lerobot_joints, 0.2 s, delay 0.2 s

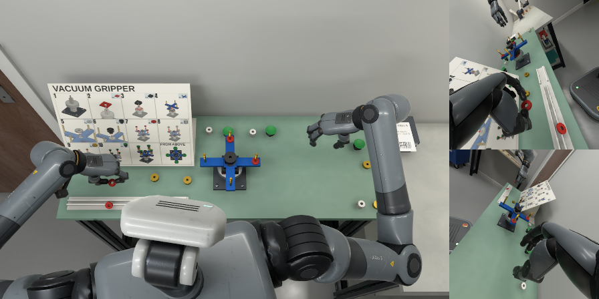R joints -21 52 40 120 97 -98 -52, 359 -453 213, 0 -1 -100, 50 87 0, 46, tips 17 15 123, 26 78 125, 6 78 125, -13 40 66. L joints 22 70 -34 125 93 -62 -43, 440 172 119, -1 1 -100, -6 100 1, 7, tips 17 -29 107, 25 -61 109, 6 -44 63, -14 -42 56. Torso joints 749. Camera -39 -46 1141, 43 -12 -89, -25 -97 0
{"right_j1.pos": -20.9, "right_j2.pos": 51.6, "right_j3.pos": 40.0, "right_j4.pos": 120.3, "right_j5.pos": 96.5, "right_j6.pos": -97.6, "right_j7.pos": -52.0, "right_grip.pos": 48, "right_thumb_x.pos": 16.6, "right_thumb_y.pos": 15.5, "right_thumb_z.pos": 123.3, "right_index_x.pos": 26.4, "right_index_y.pos": 78.1, "right_index_z.pos": 125.0, "right_middle_x.pos": 5.6, "right_middle_y.pos": 78.4, "right_middle_z.pos": 124.5, "right_ring_x.pos": -13.1, "right_ring_y.pos": 40.3, "right_ring_z.pos": 66.4, "left_j1.pos": 21.6, "left_j2.pos": 70.4, "left_j3.pos": -34.2, "left_j4.pos": 124.5, "left_j5.pos": 93.5, "left_j6.pos": -61.6, "left_j7.pos": -43.2, "left_grip.pos": 7, "left_thumb_x.pos": 16.8, "left_thumb_y.pos": -28.7, "left_thumb_z.pos": 107.4, "left_index_x.pos": 25.2, "left_index_y.pos": -60.7, "left_index_z.pos": 109.3, "left_middle_x.pos": 5.6, "left_middle_y.pos": -43.9, "left_middle_z.pos": 63.5, "left_ring_x.pos": -13.5, "left_ring_y.pos": -42.3, "left_ring_z.pos": 56.2, "t1.pos": 748.6}

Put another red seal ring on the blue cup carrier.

{"right_j1.pos": -20.9, "right_j2.pos": 51.5, "right_j3.pos": 40.0, "right_j4.pos": 120.2, "right_j5.pos": 96.5, "right_j6.pos": -97.6, "right_j7.pos": -52.0, "right_grip.pos": 48, "right_thumb_x.pos": 16.7, "right_thumb_y.pos": 14.9, "right_thumb_z.pos": 123.3, "right_index_x.pos": 26.6, "right_index_y.pos": 78.1, "right_index_z.pos": 125.0, "right_middle_x.pos": 5.6, "right_middle_y.pos": 78.4, "right_middle_z.pos": 124.6, "right_ring_x.pos": -13.1, "right_ring_y.pos": 40.3, "right_ring_z.pos": 66.4, "left_j1.pos": 33.5, "left_j2.pos": 57.2, "left_j3.pos": -43.7, "left_j4.pos": 129.9, "left_j5.pos": 74.9, "left_j6.pos": -63.7, "left_j7.pos": -14.3, "left_grip.pos": 0, "left_thumb_x.pos": 17.4, "left_thumb_y.pos": -32.0, "left_thumb_z.pos": 105.6, "left_index_x.pos": 25.1, "left_index_y.pos": -56.2, "left_index_z.pos": 107.0, "left_middle_x.pos": 5.6, "left_middle_y.pos": -43.9, "left_middle_z.pos": 63.4, "left_ring_x.pos": -13.4, "left_ring_y.pos": -42.3, "left_ring_z.pos": 56.2, "t1.pos": 749.0}
